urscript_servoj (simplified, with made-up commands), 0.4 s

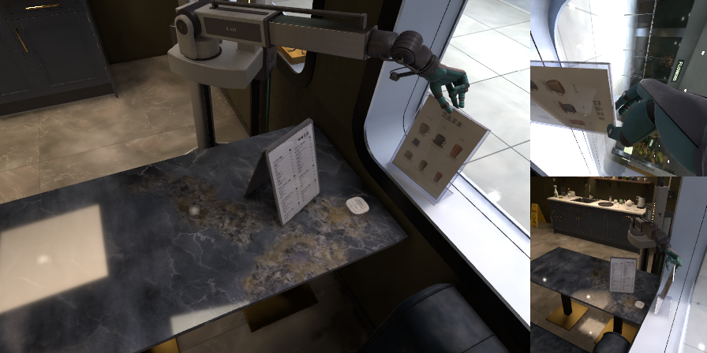R joints -76 100 309 26 -47 -95, 236 937 436, 46 61 -64, -81 59 -3, 28, tips 15 27 122, 24 70 123, 6 70 123, -9 32 79, -18 32 70. Torso joints 697. Camera 1211 704 1024, -64 -22 -74, -36 93 3
servoj([-1.3237, 1.7421, 0.309, 0.4561, -0.8142, -1.6595])
rq_move(178)
set_thumb([0.015, 0.027, 0.122])
set_index([0.024, 0.070, 0.123])
set_middle([0.006, 0.070, 0.123])
set_ring([-0.009, 0.032, 0.079])
set_little([-0.018, 0.032, 0.070])
set_torso([0.697])

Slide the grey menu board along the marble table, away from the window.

servoj([-1.2975, 1.8096, 0.286, 0.4605, -0.8721, -1.5826])
rq_move(168)
set_thumb([0.015, 0.024, 0.122])
set_middle([0.006, 0.071, 0.123])
set_ring([-0.009, 0.031, 0.078])
set_little([-0.018, 0.033, 0.071])
